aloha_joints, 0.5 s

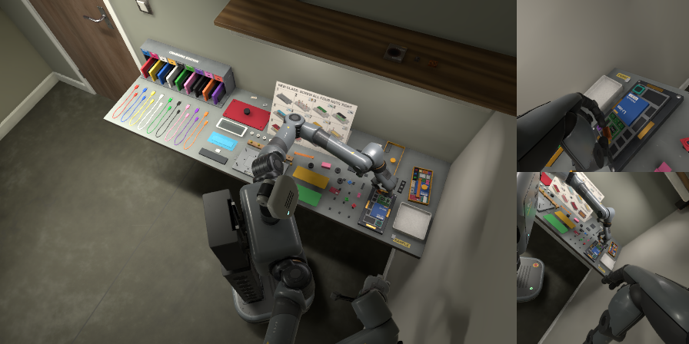R joints 95 141 -62 125 -44 91 144, 276 -317 1179, -4 -24 -97, 65 73 -21, 96, tips 17 -13 122, 29 106 123, 6 107 125, -18 107 121. L joints 41 62 -43 117 70 -60 7, 558 131 870, -3 1 -100, -65 76 3, 6, tips 17 -29 108, 25 -60 109, 6 -44 66, -13 -41 59. Torso joints 578. Base. Camera 14 -427 2304, 2 48 -88, 98 -20 -8
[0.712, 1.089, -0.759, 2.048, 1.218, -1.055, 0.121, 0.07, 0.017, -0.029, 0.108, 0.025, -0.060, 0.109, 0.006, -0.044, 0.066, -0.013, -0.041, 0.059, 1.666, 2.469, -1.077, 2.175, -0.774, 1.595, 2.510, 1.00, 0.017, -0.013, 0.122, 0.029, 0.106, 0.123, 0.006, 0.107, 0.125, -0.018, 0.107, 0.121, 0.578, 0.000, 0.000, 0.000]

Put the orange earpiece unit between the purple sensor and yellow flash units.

[0.697, 0.977, -0.799, 1.873, 1.112, -0.992, 0.446, 0.00, 0.018, -0.032, 0.106, 0.025, -0.056, 0.107, 0.006, -0.044, 0.066, -0.013, -0.041, 0.058, 1.667, 2.470, -1.078, 2.175, -0.773, 1.596, 2.509, 1.00, 0.017, -0.013, 0.122, 0.029, 0.106, 0.124, 0.006, 0.107, 0.125, -0.018, 0.107, 0.121, 0.578, 0.000, 0.000, 0.000]
